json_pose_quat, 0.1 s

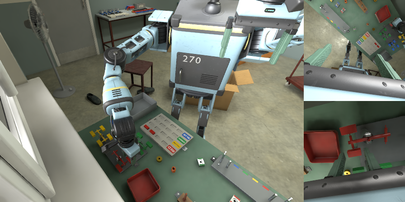R 575 -229 853, -1 0 -100, -49 -87 0, 47. L 474 98 1338, -1 0 -100, 0 -100 0, 110. Base. Camera 921 -23 1509, -74 -22 -64, -29 96 1
{"right": {"position": [0.575, -0.229, 0.853], "rotation": [0.001, 0.967, -0.255, -0.003], "gripper": 0.047}, "left": {"position": [0.474, 0.098, 1.338], "rotation": [0.001, 1.000, 0.000, -0.003], "gripper": 0.110}, "base": [0.000, 0.000, 0.000]}

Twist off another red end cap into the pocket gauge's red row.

{"right": {"position": [0.576, -0.230, 0.853], "rotation": [0.001, 0.967, -0.256, -0.003], "gripper": 0.007}}
